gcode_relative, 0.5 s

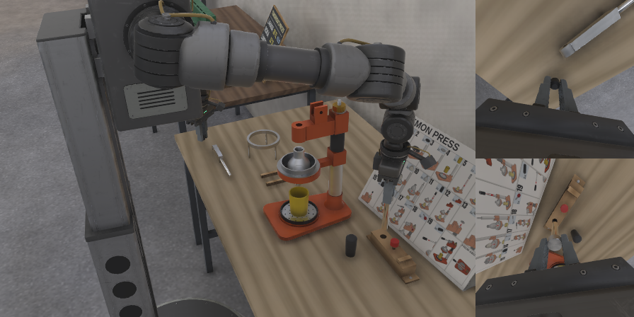R 581 -165 177, 0 1 -100, -64 -77 0, 25. L 204 515 43, 0 0 -100, -71 -70 0, 17. Base. Camera 24 -1080 973, 16 82 -54, 97 -23 -6

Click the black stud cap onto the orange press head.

T1 G91 G1 X0.0 Y0.0 Z0.0 A0.0 B0.0 C0.0 S0.0
T2 G91 G1 X30.4 Y-47.2 Z37.2 A0.1 B-0.1 C4.8 S0.0
